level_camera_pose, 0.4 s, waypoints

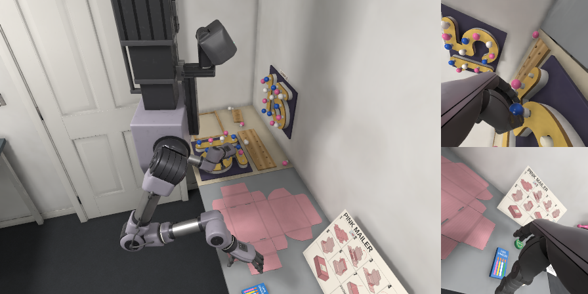R 75 1118 653, 0 99 -11, 100 0 6, 96, tips 15 -12 123, 26 105 124, 5 106 125, -16 106 122, -40 102 103. L 26 1202 1395, -10 82 57, -84 23 -48, 22, tips 15 -27 124, 22 -63 125, 5 -65 125, -12 -43 55, -28 -40 51. Base. Camera 2082, -1 63 78, 100 2 0
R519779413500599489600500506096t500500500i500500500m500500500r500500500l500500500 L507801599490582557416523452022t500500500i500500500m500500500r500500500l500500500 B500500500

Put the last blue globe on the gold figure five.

L507802599490582556416523452007t502480494i499509497m500510496l500501501
